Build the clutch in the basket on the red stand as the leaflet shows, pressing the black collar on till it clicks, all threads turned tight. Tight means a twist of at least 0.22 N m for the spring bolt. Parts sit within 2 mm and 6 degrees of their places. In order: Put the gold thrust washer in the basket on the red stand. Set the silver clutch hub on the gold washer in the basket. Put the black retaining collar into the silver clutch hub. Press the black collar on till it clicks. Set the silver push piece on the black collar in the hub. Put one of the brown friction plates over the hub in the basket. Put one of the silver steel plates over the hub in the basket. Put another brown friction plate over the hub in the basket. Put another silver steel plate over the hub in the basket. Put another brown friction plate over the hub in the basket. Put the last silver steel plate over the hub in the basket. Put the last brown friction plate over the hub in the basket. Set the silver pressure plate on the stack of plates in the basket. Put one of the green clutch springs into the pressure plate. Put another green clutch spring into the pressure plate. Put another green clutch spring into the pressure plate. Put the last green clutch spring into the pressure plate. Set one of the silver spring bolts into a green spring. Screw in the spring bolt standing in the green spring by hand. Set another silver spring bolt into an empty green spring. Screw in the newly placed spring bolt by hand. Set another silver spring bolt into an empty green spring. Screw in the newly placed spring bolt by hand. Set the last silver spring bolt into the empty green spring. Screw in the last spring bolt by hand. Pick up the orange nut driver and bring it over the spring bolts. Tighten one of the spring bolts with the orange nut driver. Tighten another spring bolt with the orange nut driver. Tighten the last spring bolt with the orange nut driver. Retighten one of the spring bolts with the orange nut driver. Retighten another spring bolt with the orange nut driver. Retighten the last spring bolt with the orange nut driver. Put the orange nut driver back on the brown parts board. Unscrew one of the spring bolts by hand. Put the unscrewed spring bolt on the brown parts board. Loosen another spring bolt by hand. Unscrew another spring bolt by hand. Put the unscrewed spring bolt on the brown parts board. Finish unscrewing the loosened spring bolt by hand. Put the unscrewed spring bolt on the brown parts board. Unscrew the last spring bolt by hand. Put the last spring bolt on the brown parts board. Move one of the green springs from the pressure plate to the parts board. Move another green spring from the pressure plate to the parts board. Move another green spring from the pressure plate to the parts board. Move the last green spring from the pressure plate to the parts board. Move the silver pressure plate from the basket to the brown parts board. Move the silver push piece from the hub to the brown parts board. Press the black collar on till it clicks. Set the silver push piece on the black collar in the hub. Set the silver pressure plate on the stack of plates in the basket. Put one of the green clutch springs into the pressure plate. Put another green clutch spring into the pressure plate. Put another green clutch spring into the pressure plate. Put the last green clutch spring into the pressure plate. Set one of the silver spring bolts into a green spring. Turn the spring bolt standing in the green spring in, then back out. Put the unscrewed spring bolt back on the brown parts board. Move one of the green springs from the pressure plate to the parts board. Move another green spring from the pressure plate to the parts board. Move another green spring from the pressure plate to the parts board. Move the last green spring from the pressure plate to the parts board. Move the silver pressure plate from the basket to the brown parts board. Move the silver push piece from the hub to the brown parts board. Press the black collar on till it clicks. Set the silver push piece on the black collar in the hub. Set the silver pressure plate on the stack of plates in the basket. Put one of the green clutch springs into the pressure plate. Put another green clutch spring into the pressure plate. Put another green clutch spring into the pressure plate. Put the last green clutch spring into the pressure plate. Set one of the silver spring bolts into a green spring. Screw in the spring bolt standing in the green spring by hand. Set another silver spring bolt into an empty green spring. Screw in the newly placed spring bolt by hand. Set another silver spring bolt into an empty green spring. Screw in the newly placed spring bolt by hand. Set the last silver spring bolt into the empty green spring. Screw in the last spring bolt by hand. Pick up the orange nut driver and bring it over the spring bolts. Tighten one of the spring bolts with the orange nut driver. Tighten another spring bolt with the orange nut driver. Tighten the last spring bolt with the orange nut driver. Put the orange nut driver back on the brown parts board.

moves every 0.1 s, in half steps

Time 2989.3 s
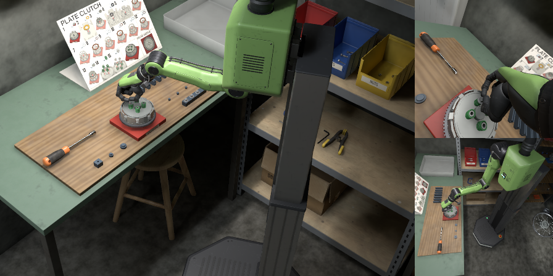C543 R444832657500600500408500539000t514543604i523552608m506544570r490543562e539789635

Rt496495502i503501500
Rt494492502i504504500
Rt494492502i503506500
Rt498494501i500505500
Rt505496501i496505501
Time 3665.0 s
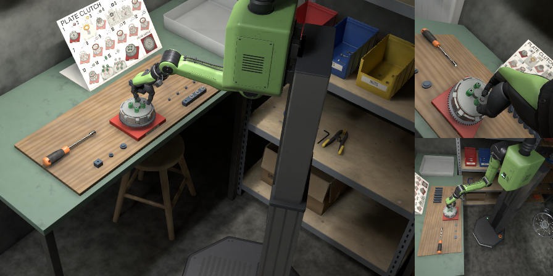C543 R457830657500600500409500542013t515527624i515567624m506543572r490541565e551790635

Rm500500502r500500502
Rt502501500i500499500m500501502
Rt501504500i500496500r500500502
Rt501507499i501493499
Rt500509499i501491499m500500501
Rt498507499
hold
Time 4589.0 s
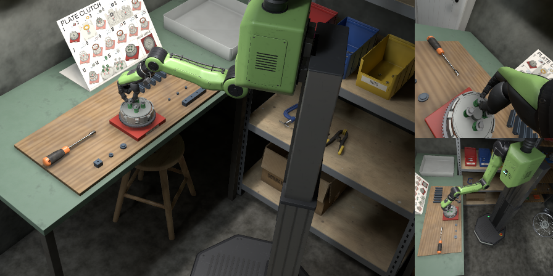C543 R444829656499600500406500533001t512535624i516558625m507545576r490540568e539789634

Rt505497501i499504501
Rt503494501i499507501
Rt502494500
Rt496496500i503504500
Rt490501500i508500500
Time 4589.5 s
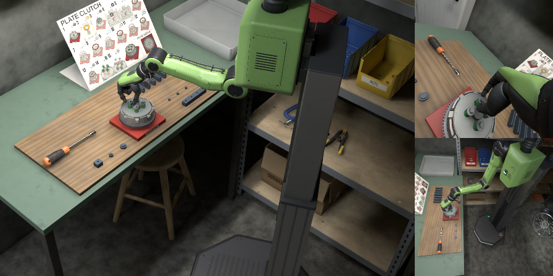C543 R444830656500600500406500533011t513529624i517565626m507545576r490540568e539789634

Rt487505500i512496500
Rt489507500i511494500
Rt496507500i505493499
Rt502507500i498493499
Rt506507499i495493498
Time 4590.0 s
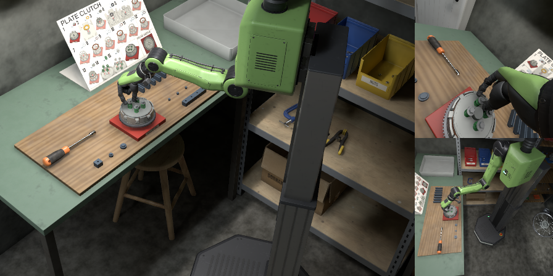C543 R444830656500600500406500533000t502537625i527556625m507545576r490540568e539789634

Rt506504500i496495499
hold
Rt506502500i497498499
Rt507502499i496498499
Rt508502499i495498499
Rt509502499i495498499
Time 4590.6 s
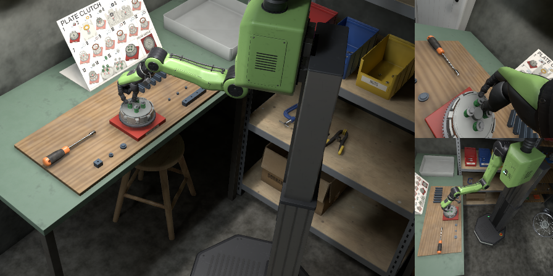C543 R444830656500600500406500533000t506536624i522558626m507545576r490540568e539789634

Rt509503499i495498499
Rt509503499i496498499
hold
Rt505498500i499503500
Rt504495500i499505500
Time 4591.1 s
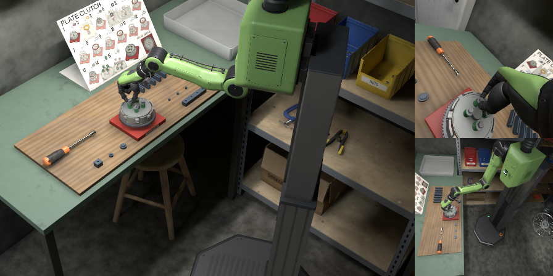C543 R444829656500600500406500533002t513535624i516559625m507545576r490540568e539789634

Rt503493500i499507500
Rt499496500i501505500
Rt492499500i506501500
Rt487504500i511497500
Rt487507500i511494500
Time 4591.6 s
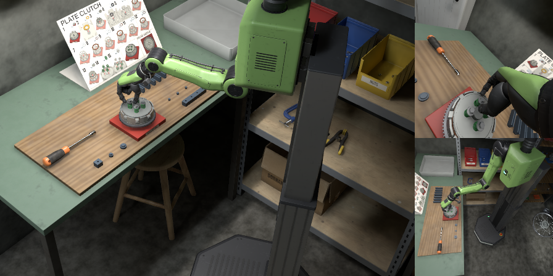C543 R444830656500600500406500533010t508530624i522565626m507545576r490540568e539789634

Rt493507500i507493500
Rt500507500i501493500
Rt505507500i497493499
Rt506506500i496493499
Rt506503500i497497499
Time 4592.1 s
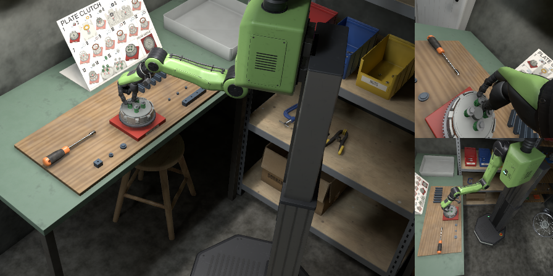C543 R444830656500600500406500533000t503538625i526556626m507545576r490540568e539789634

Ri497498499
Rt506502499i496498498
Rt507502499i496498499
Rt508502499i495498499
Rt509502499i495498499
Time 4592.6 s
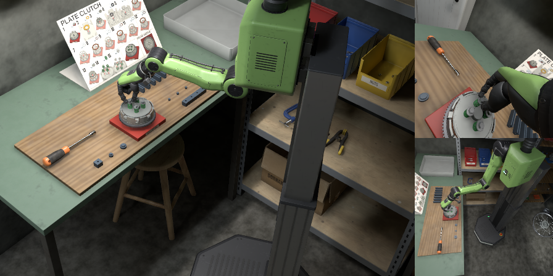C543 R444830656500600500406500533000t507537624i521558626m507545576r490540568e539789634

Rt509502499i495498499
Rt509503499
hold
Rt504496501i499504501
Rt503493501i499507501
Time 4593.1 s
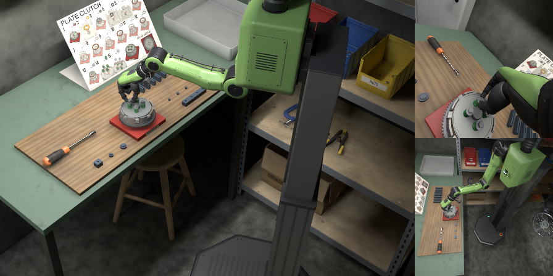C543 R444829656500600500406500533002t513535624i516559626m507545576r490540568e539789634

Rt501494500i499506500
Rt495497500i504503500
Rt490502500i510499500
Rt487505500i512495500
Rt491507500i509493499
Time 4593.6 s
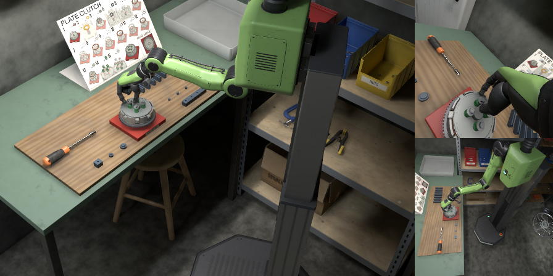C543 R444830656500600500406500533008t506531625i525563626m507545576r490540568e539789634

Rt497507500i503493499
Rt503507500i498493499
Rt506507499i496494499
Rt505504500
Rt505503499i497497499
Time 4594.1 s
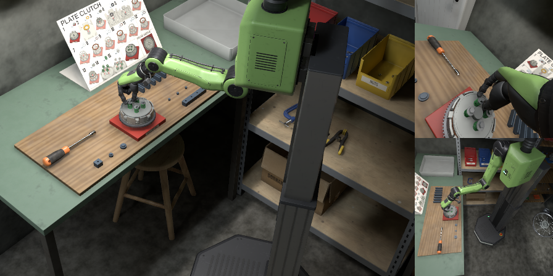C543 R444830656500600500406500533000t504538625i526556626m507545576r490540568e539789634

Rt506502500i497498499
R500502500t507502499i496498499
Rt508502499i495499499
Rt509502499i495498499
Rt509503499i495498499
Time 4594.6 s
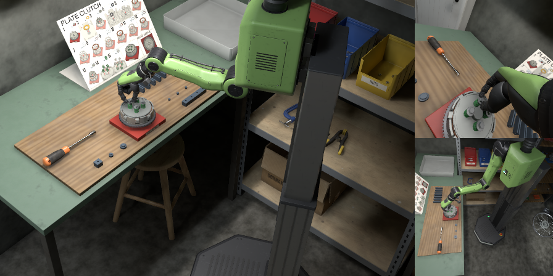C543 R444830656500600500406500533001t508536624i520559626m507545576r490540568e539789634

Rt508503499i496497499
Rt507503499
Rt504498500i498503500
Rt504495500i499506500
Rt503494500i499506500
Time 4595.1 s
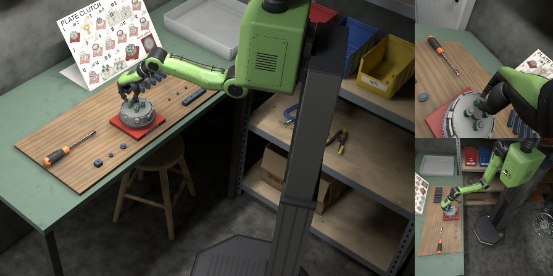C543 R444830656500600500406500533005t514533624i515562626m507545576r490540568e539789634

Rt498496500i502504500
Rt491500500i508500500
Rt487504500i512496500
Rt488507500i511494500
Rt494507500i505494500
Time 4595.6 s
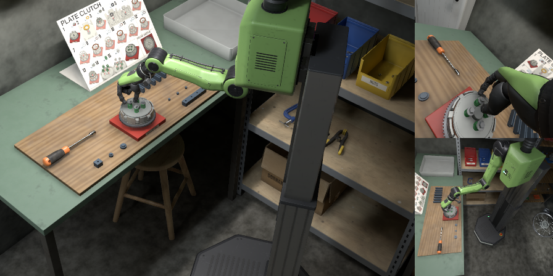C543 R444830656500600500406500533006t503532624i527562626m507545576r490540568e539789634

Rt501507500i499494499
Rt505507500i496493499
Rt506505500i496495499
hold
Rt506502500i497497499
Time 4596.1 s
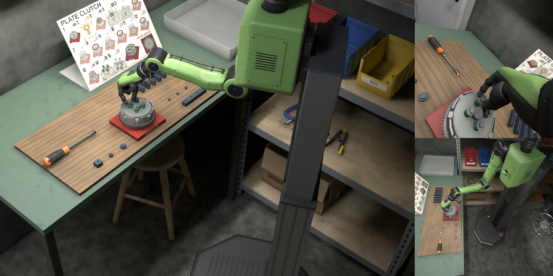C543 R444830656500600500406500533000t504538624i525557626m507545576r490540568e539789634

Rt507502500i497498499
Rt508501500i496498499
Rt509502499i495498499
Rt510502499i495497499
Ri495496498
